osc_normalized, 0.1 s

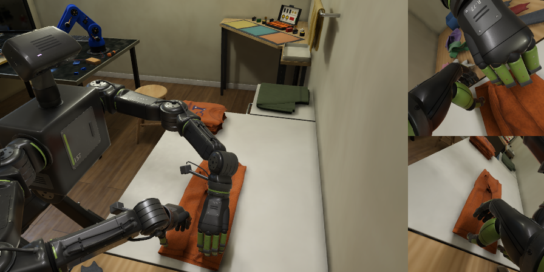R 437 -158 73, -1 0 -100, 5 100 0, 43, tips 15 18 124, 21 76 125, 4 76 125, -13 76 122, -28 78 110. L 547 -152 73, -1 0 -100, 1 100 0, 44, tips 15 -18 125, 21 -76 125, 4 -76 126, -13 -76 122, -27 -79 109. Base. Camera 684 -657 776, -22 80 -56, 97 26 -2

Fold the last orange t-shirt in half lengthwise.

[0.000, 0.000, 0.000, 0.000, 0.000, 0.000, 0.11, 0.000, 0.000, 0.000, 0.000, 0.000, 0.000, 0.000, 0.000, 0.000, 0.000, 0.000, 0.000, 0.000, 0.000, 0.000, 0.001, -0.017, -0.008, -0.002, 0.005, -0.013, 0.09, 0.000, 0.000, 0.000, 0.000, 0.000, 0.000, 0.000, 0.000, 0.000, 0.000, 0.000, 0.000, 0.000, 0.000, 0.000, 0.000, 0.000, 0.000]
